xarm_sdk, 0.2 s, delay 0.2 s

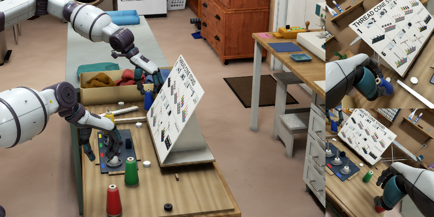R 567 -329 185, 0 0 -100, 98 22 0, 35, tips 21 30 153, 34 85 155, 9 86 155. L 795 288 131, 1 -1 -100, -91 41 -1, 28, tips 22 -34 153, 34 -82 154, 9 -82 154. Base. Camera 563 -1747 971, 13 90 -41, 99 -15 -2
right.set_servo_cartesian([567.0, -328.6, 185.2, -180.0, -0.1, 102.4])
right.set_gripper_position(248)
right.move_thumb(21.4, 30.3, 152.8)
right.move_index(33.8, 85.2, 154.7)
right.move_middle(9.4, 85.7, 154.7)
left.set_servo_cartesian([795.2, 288.1, 131.4, -179.2, -0.1, -114.4])
left.set_gripper_position(198)
left.move_thumb(22.1, -34.0, 152.6)
left.move_index(33.5, -82.0, 154.1)
left.move_middle(8.8, -82.3, 154.0)
base.move(0.0, 0.0, 0.0)

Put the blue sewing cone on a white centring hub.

right.set_servo_cartesian([566.2, -328.8, 185.1, -180.0, -0.1, 102.4])
right.set_gripper_position(247)
right.move_thumb(21.5, 30.4, 152.9)
right.move_index(33.8, 85.1, 154.7)
left.set_servo_cartesian([750.4, 231.3, 190.3, -179.4, 0.1, -114.7])
left.set_gripper_position(91)
left.move_thumb(22.8, -48.8, 148.8)
left.move_index(32.4, -74.4, 152.2)
left.move_middle(8.6, -74.6, 151.2)
base.move(-0.1, -0.1, 0.0)
